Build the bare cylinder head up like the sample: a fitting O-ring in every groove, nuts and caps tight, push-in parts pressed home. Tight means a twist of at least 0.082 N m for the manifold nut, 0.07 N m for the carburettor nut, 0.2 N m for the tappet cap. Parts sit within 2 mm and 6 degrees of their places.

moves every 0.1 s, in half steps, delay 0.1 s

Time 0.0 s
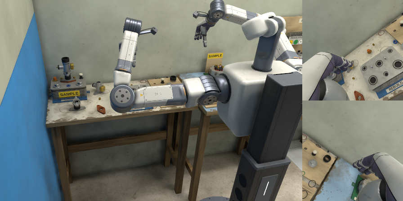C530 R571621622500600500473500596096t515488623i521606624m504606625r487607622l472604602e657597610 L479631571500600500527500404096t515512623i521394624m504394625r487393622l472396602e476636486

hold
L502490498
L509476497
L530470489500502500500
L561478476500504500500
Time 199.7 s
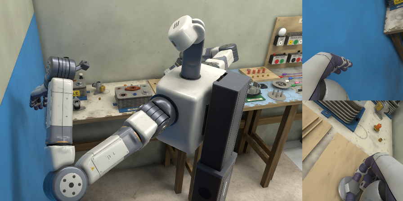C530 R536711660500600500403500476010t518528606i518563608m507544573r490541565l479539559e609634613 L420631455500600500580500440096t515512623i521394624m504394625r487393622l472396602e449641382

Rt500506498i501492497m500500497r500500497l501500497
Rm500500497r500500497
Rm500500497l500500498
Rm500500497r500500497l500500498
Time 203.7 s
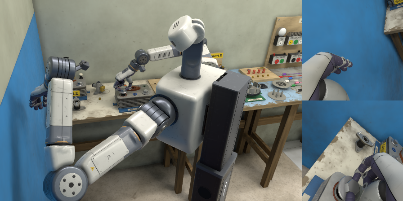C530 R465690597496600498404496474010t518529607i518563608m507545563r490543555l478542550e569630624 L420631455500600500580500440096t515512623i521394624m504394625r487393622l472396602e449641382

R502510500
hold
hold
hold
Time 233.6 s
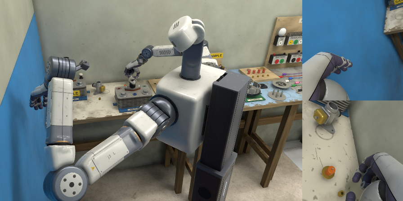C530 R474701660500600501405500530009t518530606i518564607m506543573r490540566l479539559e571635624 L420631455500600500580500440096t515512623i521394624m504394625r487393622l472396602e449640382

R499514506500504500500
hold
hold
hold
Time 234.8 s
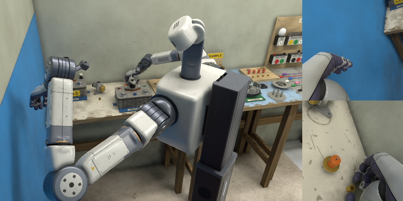C530 R473715661500600500409500540011t517528607i518565607m506543574r490540566l479539560e567639623 L420631455500600500580500440096t515512623i521394624m504394625r487393622l472396602e449640382

hold
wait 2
Rt500505499i500495500
hold
Ri500495500
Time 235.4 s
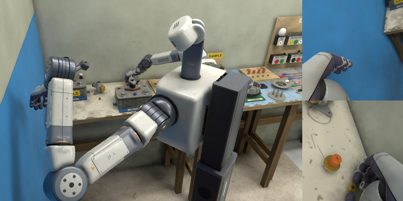C530 R473716662500600501409500540010t517529607i518565608m506543574r490540566l479539560e567639623 L420631455500600500580500440096t515512623i521394624m504394625r487393622l472396602e449640382

Rt500502500i500495500
Ri500495500
Rt500498500i500495500
Ri500499499
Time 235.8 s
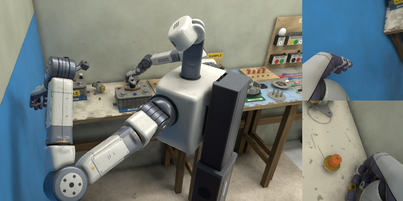C530 R473716662500600501409500540002t517533606i518559608m506543574r490540566l479539560e567639623 L420631455500600500580500440096t515512623i521394624m504394625r487393622l472396602e449640382

Rt501502498i501498498m500501499r500500498l500500499
Rt501506497i501496497m500500497r500500497l501500497
Rt501507497i501494497
Rt500506498i501493497m500500497r500500497l501501497
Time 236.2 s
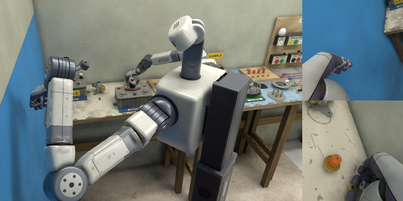C530 R473716662500600501409500540002t518534605i519557607m506544573r490540565l479539559e567639623 L420631455500600500580500440096t515512623i521394624m504394625r487393622l472396602e449640382

Rm500500497r500500497l501500497
Rm500500497r500500497
Rm500500497r500500497l500500498
Rm500500497r500500497l500500498
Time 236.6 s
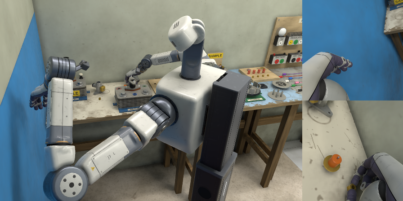C530 R473716662500600501409500540001t518534606i519557608m506543569r490540561l480539555e567639623 L420631455500600500580500440096t515512623i521394624m504394625r487393622l472396602e449640382

hold
R500494500m500500497r500501497l500501498
R500488500
R500480500
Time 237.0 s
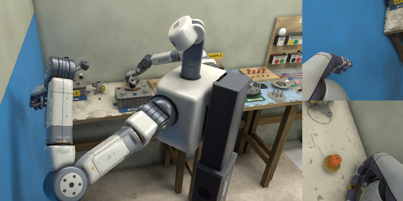C530 R473715662500600501409500540001t518534606i519557608m506543565r491541558l479540552e567638623 L420631455500600500580500440096t515512623i521394624m504394625r487393622l472396602e449640382

R500476500m500501498r499501499l500501499
R500474500
R500476500
Ri501492496m500501500r500502499
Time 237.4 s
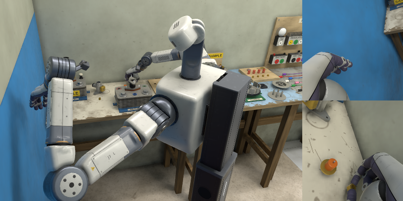C530 R473711661500600501409500540001t518534606i519557608m506544563r490542556l478541551e568637624 L420631454500600500580500440096t515512623i521394624m504394625r487393622l472396602e449640382

hold
R500500498
hold
R500500500
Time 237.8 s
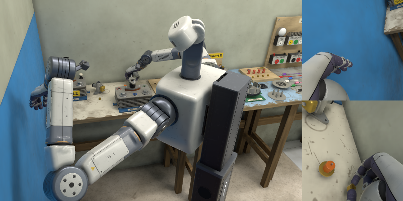C530 R473709661500600501409500540002t518534606i518557608m506545563r490543556l478541551e569636624 L420631455500600500580500440096t515512623i521394624m504394625r487393622l472396602e449640382

R500494498500502500500
R501482492500508500500
R507468481502514500500
R512456464502520502500
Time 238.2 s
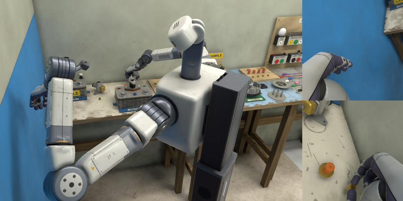C530 R473707660500600501410500544002t518534606i518557608m506545563r490543556l478541551e569636624 L420631455500600500580500440096t515512623i521394624m504394625r487393622l472396602e449640382

R520450443502528502500
R523448423500534502500
R527448411500538502500
R530448408500540502500e531480495
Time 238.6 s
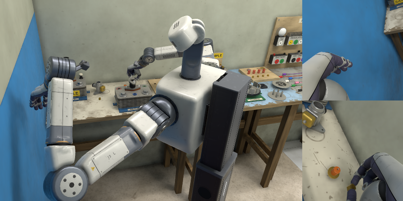C530 R478697648499600502421498561002t518534606i518557608m506545563r490543556l478541551e578631623 L420630455500600500580500440096t515512623i521394624m504394625r487393622l472396602e449640382

R530448406500540502500
R531448404500540502500
R530454408500538500500
R526462417500534500500
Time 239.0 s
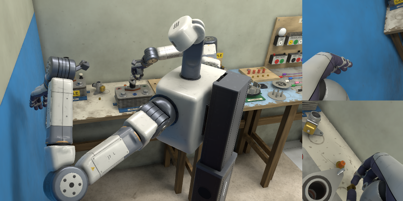C530 R484686629497600503440495580002t518534606i518557608m506545563r490543556l478541551e582628622 L420631454500600500580500440096t515512623i521394624m504394625r487393622l472396602e449640382

R519482436498528500500
R511510461498522500500
R505526483498514500500
R501526494
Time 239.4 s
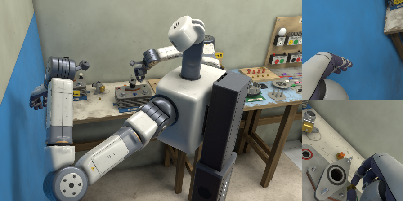C530 R487685618496600504457495590002t518534606i518557608m506545563r490543556l478541551e578628623 L420631454500600500580500440096t515512623i521394624m504394625r487393622l472396602e449640382

R500514500
R500506500
hold
hold
hold
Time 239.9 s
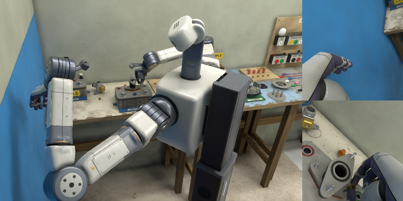C530 R487687618497600504457495590002t518534606i518557608m506545563r490543556l478541551e577628623 L420631454500600500580500440096t515512623i521394624m504394625r487393622l472396602e449640382

R500502500500500498500t500505499i502492495
R500506498499500496500
R500508498499500494500
R500510500
R500510500
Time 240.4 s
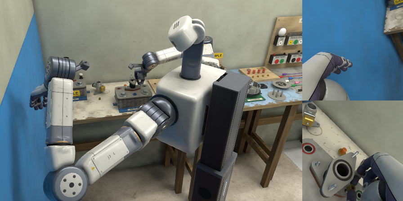C530 R487688617500600503457497590002t517534607i519556608m506545563r490543556l478541551e576628623 L420631455500600500580500440096t515512623i521394624m504394625r487393622l472396602e449640382

R500510500e496496499
R502510500
R502512500
R500510500
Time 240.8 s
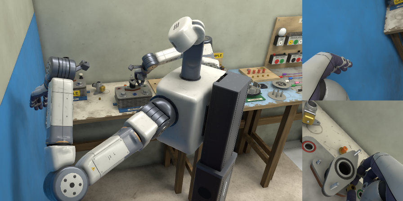C530 R488690617500600503457497590002t517534607i519556608m506545563r490543556l478541551e576628623 L420631454500600500580500440096t515512623i521394624m504394625r487393622l472396602e449640381

hold
hold
Rt501505498i500495497
Rt500502499i500498499
Rt500499500i500501500
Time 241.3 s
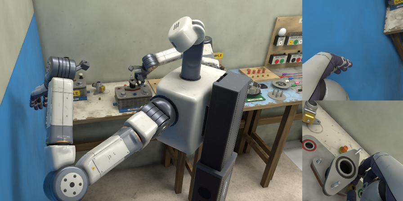C530 R488690617500600503457497590002t517534607i519556607m506545563r490543556l478541551e576628623 L420630455500600500580500440096t515512623i521394624m504394625r487393622l472396602e449640381

Rt500496500i500503500
Rt500494502i500504500
Rt500496500
Rt501500500i500504500m500499504r500499502l500499502
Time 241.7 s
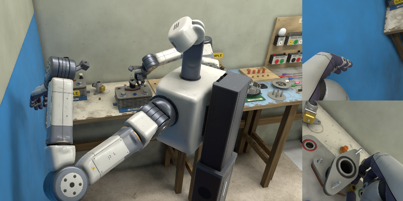C530 R488691617500600503457497590007t517530607i519559608m506545563r490543556l478541551e575628623 L420631455500600500580500440096t515512623i521394624m504394625r487393622l472396602e449640381

Ri499503500m500498507r500498506l500498505
Rt501502499m500498508r500499504l500499504
R500500500497502504500m500500506r500497504
R500500500496506510500m500500504r500498504l500500502
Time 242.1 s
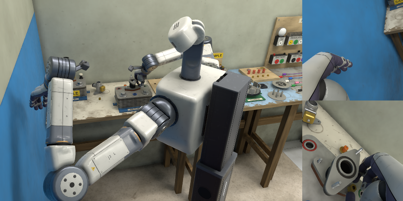C530 R488691617500600503457497590008t518530607i518563608m506543569r490541560l478540555e575628623 L420631454500600500580500440096t515512623i521394624m504394625r487393622l472396602e449640381

R502500500493508515500
R502500500493510519500m500500502
R502500500490512525500r500500502l501500502
R502500500487514526500
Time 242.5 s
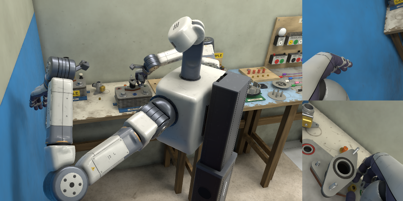C530 R487691617491600499462497592008t518530606i518564608m506543573r490539564l478540557e579630623 L420631455500600500580500440096t515512623i521394624m504394625r487393622l472396602e449640381

R500502500487512526500r500501501
R500502500488512522500r500501501l500500501
R500500500491508517500
R500500500494506511500
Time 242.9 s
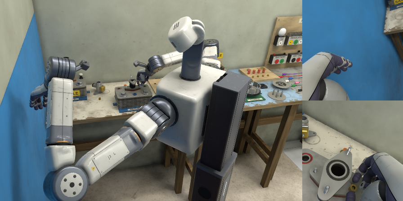C530 R487691617473596493471499596008t518530606i518564608m506543574r490540566l479540559e586632622 L420630455500600500580500440096t515512623i521394624m504394625r487393622l472396602e449640381

R500500500497504508500
hold
hold
R510500502
